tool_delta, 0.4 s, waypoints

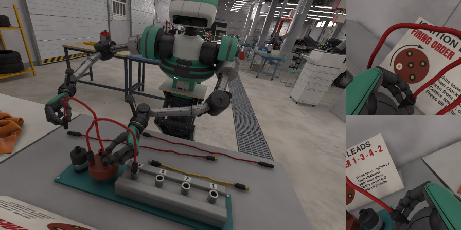R -392 386 570, 65 51 -56, -66 0 -75, 12, tips 15 34 124, 24 61 125, 7 61 125, -10 43 56, -22 42 51. L -166 398 397, -73 43 -54, -59 1 81, 11, tips 18 -34 123, 27 -61 125, 5 -60 124, -10 -43 56, -22 -42 51. Base. Camera 523, 6 48 88, 99 -11 0

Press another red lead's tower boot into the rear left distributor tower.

R499501501500500500488t503525490i498487495m499489495r500500500l501499501 L487501505513499494489t502463480i493523489m500517491r500500500l500500500 B500500500
